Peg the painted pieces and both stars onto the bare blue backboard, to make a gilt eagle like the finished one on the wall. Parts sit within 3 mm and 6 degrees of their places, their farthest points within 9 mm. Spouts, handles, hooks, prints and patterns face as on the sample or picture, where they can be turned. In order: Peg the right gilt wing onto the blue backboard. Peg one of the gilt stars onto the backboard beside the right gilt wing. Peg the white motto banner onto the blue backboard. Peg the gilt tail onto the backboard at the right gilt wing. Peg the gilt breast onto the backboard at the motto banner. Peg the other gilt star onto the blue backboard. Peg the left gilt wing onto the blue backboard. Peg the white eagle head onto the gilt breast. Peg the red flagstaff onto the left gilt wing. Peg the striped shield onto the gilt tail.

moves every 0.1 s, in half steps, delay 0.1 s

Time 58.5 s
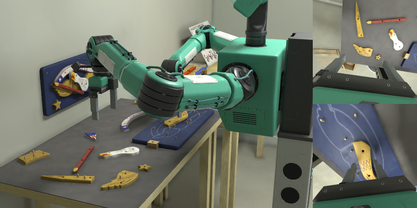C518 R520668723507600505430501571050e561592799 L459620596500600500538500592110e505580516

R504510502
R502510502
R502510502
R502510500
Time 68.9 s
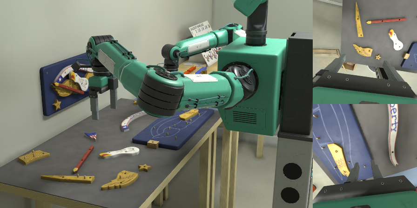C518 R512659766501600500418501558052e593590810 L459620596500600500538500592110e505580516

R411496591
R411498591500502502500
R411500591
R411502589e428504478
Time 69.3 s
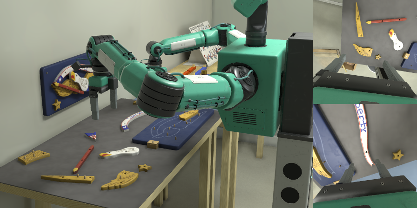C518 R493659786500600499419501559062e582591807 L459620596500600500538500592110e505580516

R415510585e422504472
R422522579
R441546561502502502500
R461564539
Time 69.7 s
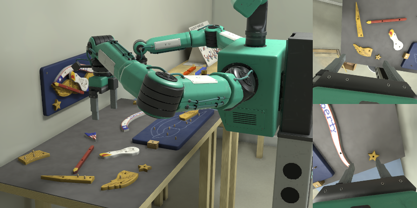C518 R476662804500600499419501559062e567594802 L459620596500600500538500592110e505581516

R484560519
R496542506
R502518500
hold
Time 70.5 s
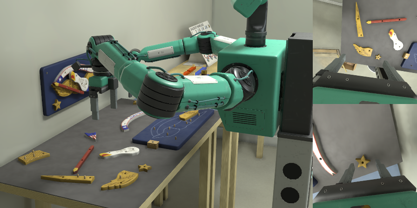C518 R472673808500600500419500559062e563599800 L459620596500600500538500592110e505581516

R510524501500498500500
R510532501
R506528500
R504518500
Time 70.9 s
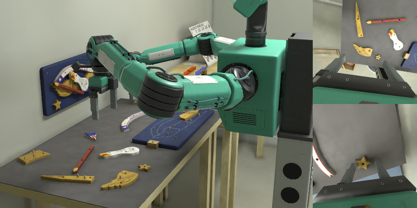C518 R473678808500600500419500558057e564601801 L459620596500600500538500592110e505581516

hold
hold
hold
hold
R500498500500500500460
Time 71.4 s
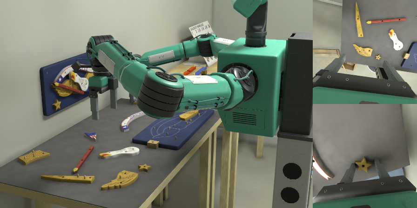C518 R473680808500600500419500558057e564602801 L459620596500600500538500592110e505581516

R500498500500500500460
R502498498500500500460
R504498500500500500490
R504496500500500500490
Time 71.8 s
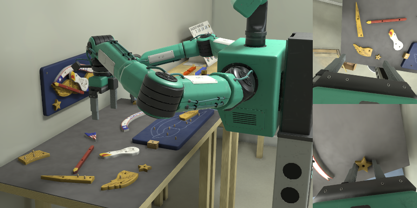C518 R473680808500600500419500558042e564602800 L459620596500600500538500592110e505581516

R502484500500500500490
R502464500
R508434495
R521412486500498500500
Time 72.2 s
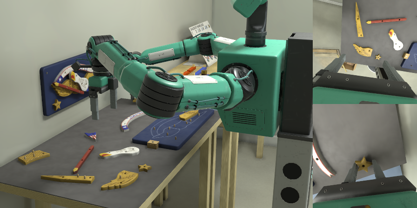C518 R474673807500600500419500558042e565599801 L459620596500600500538500592110e505581516

R551414464500494500500
R582436443500490500500e577464530
R601466430500486500500e585474529
R608488423500486500500
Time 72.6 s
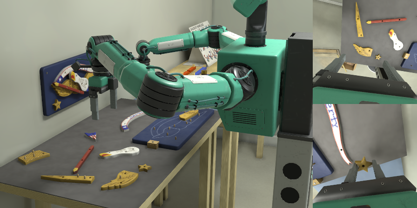C518 R488659797499600501415499553042e580591807 L459619596500600500538500592110e505580516

R612500419498486498500
R610500421498486498500
R608504423500486498500
R604510425500486498500e563506509
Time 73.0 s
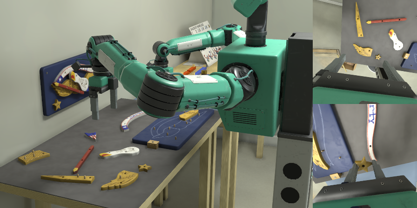C518 R511659780500600501410499544042e598592811 L459620596500600500538500592110e505580516

R585528437498490500500e546508504
R562546453498492500500
R536552475
R513540493
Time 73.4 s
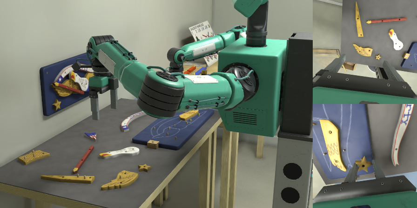C518 R524667770500600500408500538042e606595811 L459620596500600500538500592110e505580516

R502522498
hold
R502498500
hold
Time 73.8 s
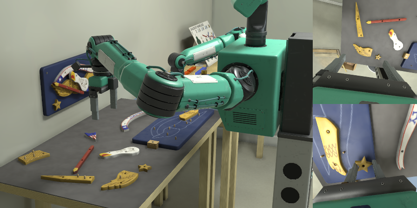C518 R524670770500600500408500538042e605596811 L459620596500600500538500592110e505580516

hold
R502502500500502500500
R504506500500504500500
R504510500
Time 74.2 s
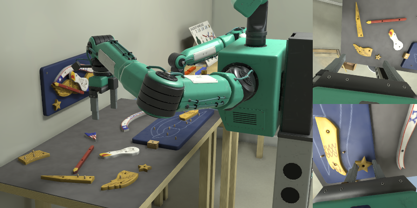C518 R524671770500600500408500540042e606596811 L459620596500600500538500592110e505580516

R504510500
R502510500
R502510500
R502510500
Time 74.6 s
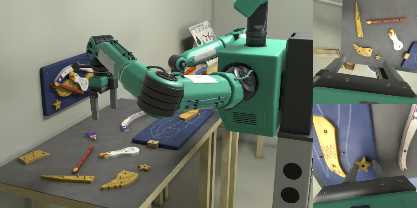C518 R524673770500600500408500540042e605597812 L459620596500600500538500592110e505580516

R502512500
R502516500
R502518500
R502520500
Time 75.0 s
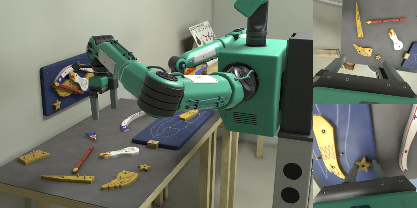C518 R524675770500600500408500540042e605597812 L459620596500600500538500592110e505580516

R502518500
R502514500
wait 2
R502506500
R502500500500500500510
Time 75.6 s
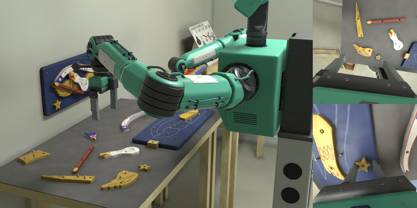C518 R524676770500600500408500540042e605597812 L459620596500600500538500592110e505580516

R502498500
hold
hold
R504496500
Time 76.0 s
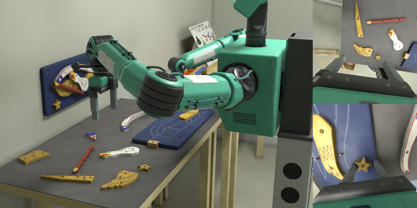C518 R524676770500600500408500540052e605597812 L459620596500600500538500592110e505580516

R502486500
R500472498
R494448496
R481430493500502500500e486472499
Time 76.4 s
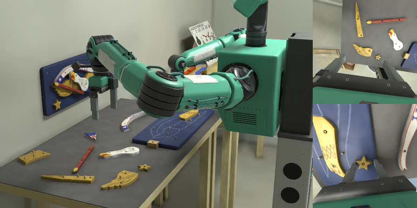C518 R524670770500600500408500540052e605596811 L459620596500600500538500592110e505580516

R448434482500506500500e443466493
R413452471500508500493
R393476465500510500500
R387490463500510500500
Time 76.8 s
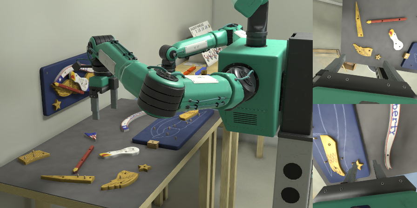C518 R507659765500600500411500545045e589590809 L459620596500600500538500592110e505580516

R388498461500510500500
R391500463500512502500
R397512464500510502500
R407528469500508502500e408508453
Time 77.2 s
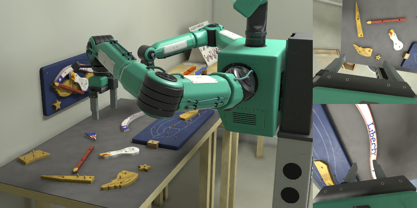C518 R484660757501600500414501552045e565590801 L459620596500600500538500592110e505581516

R430548478500506502500e427520460
R459562487500504502500
R486556497
R498536502500502502500
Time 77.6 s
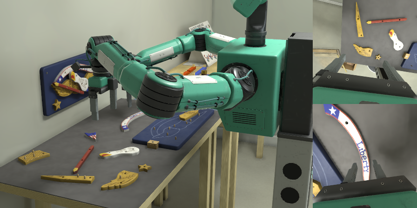C518 R473671754501600500416500554045e555595795 L458620596500600500538500592110e505580516

R502516502
R504506502
hold
hold
R504510502500500500495
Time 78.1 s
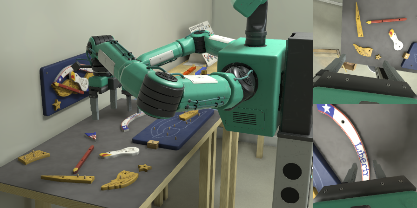C518 R473674754500600500416500555045e554596795 L459620596500600500538500592110e505580516

R508524501
R506530502
R504526502
R504516500
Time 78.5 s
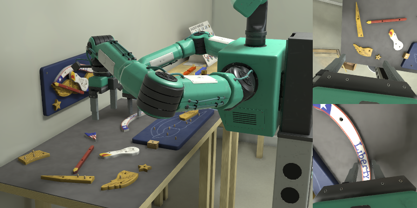C518 R474678754500600500416500555040e554599795 L459620596500600500538500592110e505580516

hold
hold
hold
R502498502500500500460
hold
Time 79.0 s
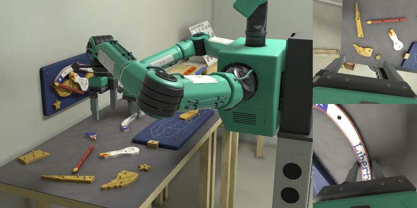C518 R474680754500600500416500555040e554599795 L459620596500600500538500592110e505580516

hold
hold
R502490500
R502478500
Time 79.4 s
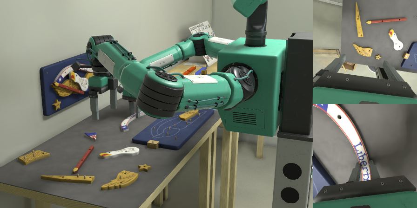C518 R474680754500600500416500555026e554599795 L459620596500600500538500592110e505580516

R504454500
R510426497
R529414484
R561422463500502500500e531454516
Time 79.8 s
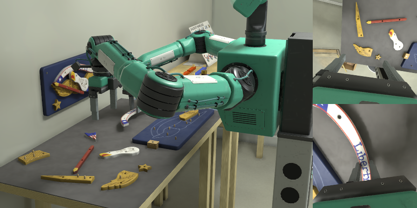C518 R475668753500600500416500555026e557593796 L458620596500600500538500592110e505580516

R588446445500506500500
R601474438500506500500
R605496435500506498500
R603506435500506498500
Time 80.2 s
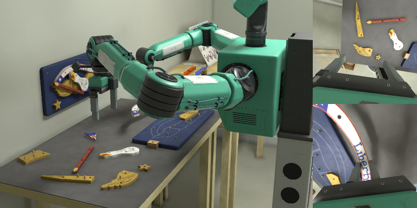C518 R493659741499600500418499558026e565588800 L459620596500600500538500592110e505581516

R592522442500506498500
R571542456e502514504
R544552472498502500500
R519544488
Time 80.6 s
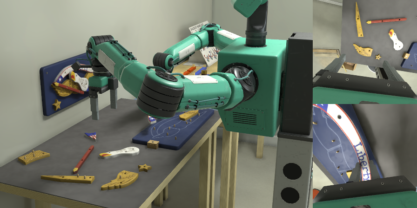C518 R510665730500600501420500560026e567591801 L459620596500600500538500592110e505580516

R508528497
R502510502
hold
hold
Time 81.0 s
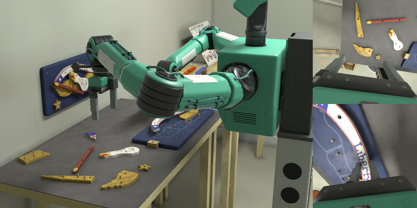C518 R511671730500600500421500561026e566593802 L459620596500600500538500592110e505580516

hold
R502500502
R500504502
R500508502500498500500
R500510502
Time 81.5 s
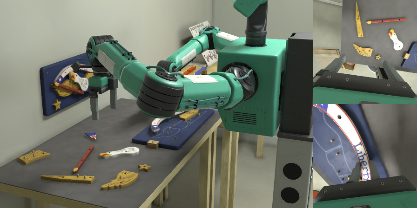C518 R511671730500600500420500561026e566593802 L459620596500600500538500592110e505580516

R502510500
R502510500
R502510500
R502512502
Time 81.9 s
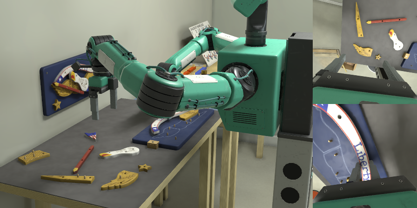C518 R511673730500600500420500560026e566595801 L459620596500600500538500592110e505580516

R502512502
R502512502
R502512502
R502514502
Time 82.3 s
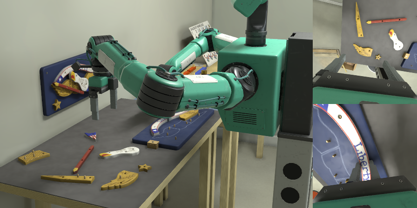C518 R511675730500600500420500560026e566596801 L459620596500600500538500592110e505580516

R502514502
R502516502
hold
hold
R502506502 L498504502500494500460
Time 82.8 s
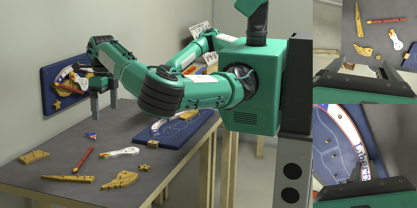C518 R511675730500600500420500560026e566596801 L459620596500600500538500592110e505580516

R502500502500500500510 L494510500500486500460
R502498502 L488520499500474500460
R502496500 L484530497500462500474
R504484500 L478544496500448500500
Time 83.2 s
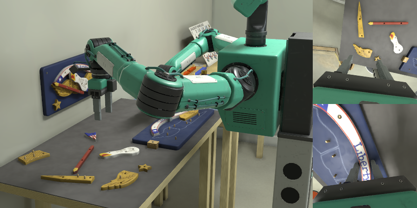C518 R510676730500600500420500560036e566596801 L456623596500600500525500597060e504581516

R504466500 L473552494500438500500
R502436502500502500500e506462500 L469558494500432500500
R500408502500504500500 L469558494500430502500
R498386506500510500500 L469558494498430502500
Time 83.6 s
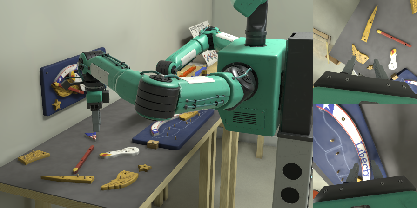C518 R510666730500600500420500561036e568589802 L450635595501600500479500598052e502583517

R495378514500520500500 L469558494500430500500
R488386527500538500500e522446500 L468558497500430500500e479516514
R481402538500556500500 L467562495500430502500e479520514
R476434546500566498500 L469568494500434502500e481514514
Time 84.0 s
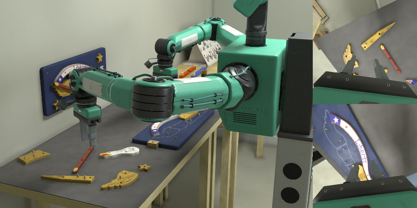C518 R508642734500600500435500576036e573578802 L442648594500600500433500575052e498586520

R474462548500570498500 L474574496500440502500e479510516
R474478550500572500500 L482580497500456500500
R474484548500572500500 L490580499500476500500
R474486548500572500500 L498562500500490502500e487526509
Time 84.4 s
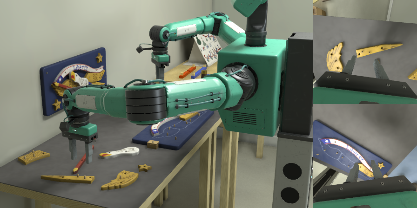C518 R502634744500600500481500598036e576576803 L437665593501600500410501544052e494589523

R474484548502572500500 L502538500e492522505
R476484548502572500500 L504516500e496510502
R474484548500572500500 L502502500e494504504
R474486550500572500500
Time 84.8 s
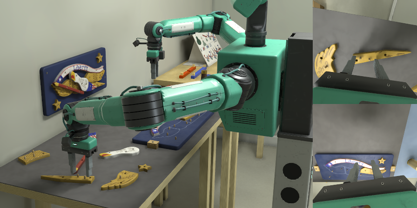C518 R496631755501600500534500594036e577574802 L437673593500600500409500542052e494592523

R474484548502572500500
R474486546502570500500 L502498502500500500500
R474484546500568502500
R479486542500560502500e493488493
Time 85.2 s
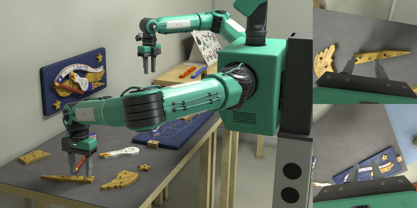C518 R490628765501600500577500564036e576573802 L436673593500600500409500542052e494592523

R485488533500550500500
R490492523502536500500
R493494515502522500500
hold
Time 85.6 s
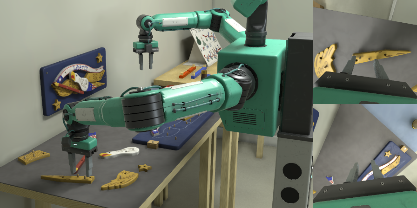C518 R486626772500600500594500535036e575571801 L437672593500600500409500542052e494593523

R500498502
hold
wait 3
L504496500
hold
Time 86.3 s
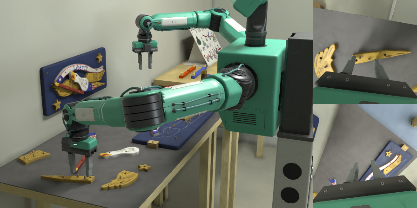C518 R486626772500600500594500534036e575571801 L437672593500600500409500542052e494593523

hold
hold
L502502500500500500495
L502508500
L502512500
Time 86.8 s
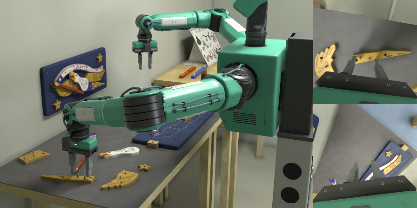C518 R486626772500600500594500534036e575571801 L437673593500600500409500542047e494593523

L502510500
L504506500
hold
hold
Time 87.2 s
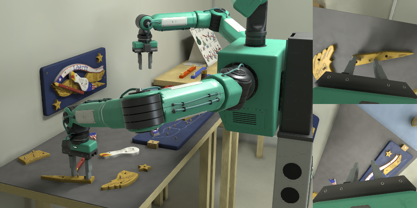C518 R486626772500600500594500534036e575571801 L437675593500600500409500542047e494593523

hold
L502498502500500500460
L502498502500500500460
L502498500500500500465
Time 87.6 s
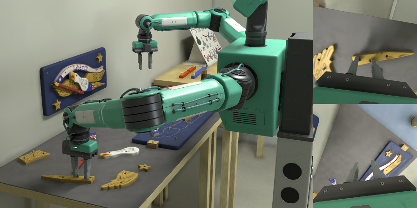C518 R486626772500600500594500534036e575571801 L437675593500600500409500542032e494593523

hold
L502490500
L502476500
L502450504e502482500
L507420509500502500500
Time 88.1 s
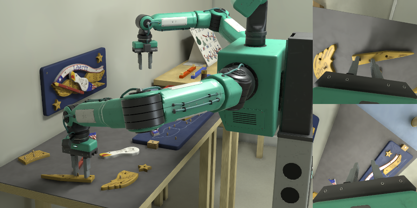C518 R486626772500600500594500534036e575571801 L437672593500600500409500542032e494592522

L523410530498512500500
L547424562498526500500
L565450589500536500500
L575476604500542500500e459474543
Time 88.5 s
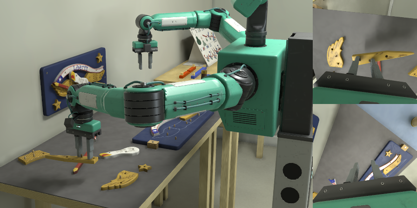C518 R486626772500600500594500534036e575571801 L443656602499600500415500553032e493588525

L579494608500544500500e452470554
L581498608502544500500e447476566
L581498608502542498500e444476577
L579498608502542498500
